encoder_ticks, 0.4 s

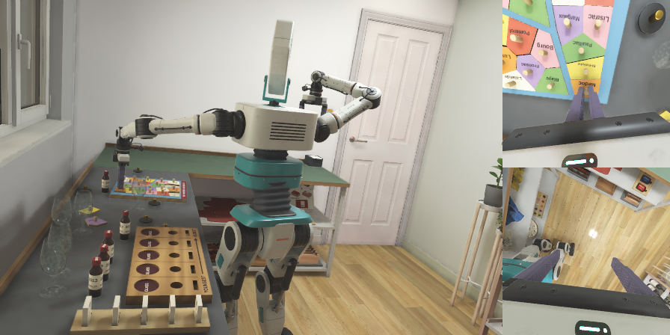R joints 18 124 12 115 -47 100 -152, 282 -374 423, 0 0 -100, 0 -100 0, 128. L joints 70 58 -84 55 -93 74 85, 516 527 44, 2 1 -100, -100 5 -2, 11. Torso joints 376. Base. Camera -1316 864 614, 85 -49 -22, -47 -87 13
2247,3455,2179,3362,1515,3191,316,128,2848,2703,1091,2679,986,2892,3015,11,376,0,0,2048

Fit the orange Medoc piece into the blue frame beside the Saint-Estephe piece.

2247,3456,2180,3361,1515,3191,316,128,2844,2684,1094,2638,998,2898,2990,0,376,0,0,2048
